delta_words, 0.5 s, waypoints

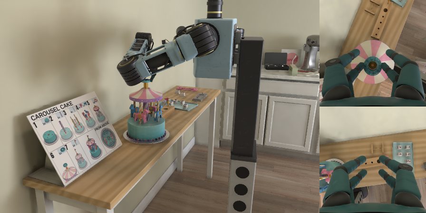R 33 289 1811, -43 87 26, 52 0 86, 27, tips 19 -22 131, 19 21 131, -19 22 131, -19 -22 131. L -73 302 1506, 1 88 47, 100 0 -3, 56, tips 19 36 131, 19 -36 131, -19 -27 133, -19 27 133. Base. Camera 1483, 0 29 96, 100 0 0

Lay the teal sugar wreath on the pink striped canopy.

R near 1 close 1i500500500m500500500r500500500 L down 7 ccw 1 open 1t500500500i500500500m500510498r500490498
